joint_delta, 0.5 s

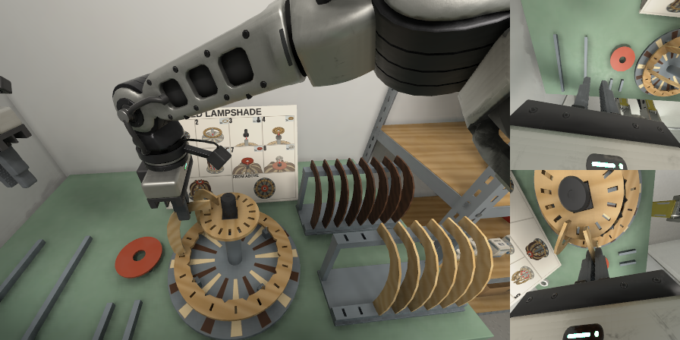R joints 121 -19 -119 72 -47 67 156, 381 148 199, 0 0 -100, -99 -14 0, 4. L joints 133 78 -119 102 -79 102 22, 379 420 272, 0 0 -100, -2 -100 0, 18. Torso joints 420. Base. Head 2 38. Camera 126 4 505, 78 3 -62, 4 -100 0

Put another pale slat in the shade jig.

R486502491503496486498496
